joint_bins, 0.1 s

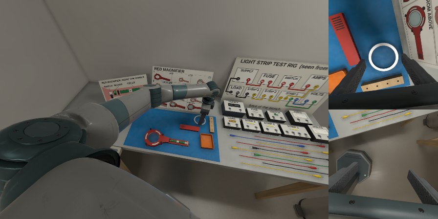R joints -15 124 15 121 -62 72 -145, 449 -427 431, 0 0 -100, 0 -100 0, 128. L joints 59 16 -71 64 -121 85 -30, 699 116 39, 0 0 -100, 96 26 0, 91. Torso joints 899. Base. Head 33 50. Camera 120 41 756, 54 35 -77, 55 -84 0

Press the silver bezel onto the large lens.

128 128 128 128 128 128 128 255 128 128 128 128 128 128 128 182 128 128 128 128 128 128
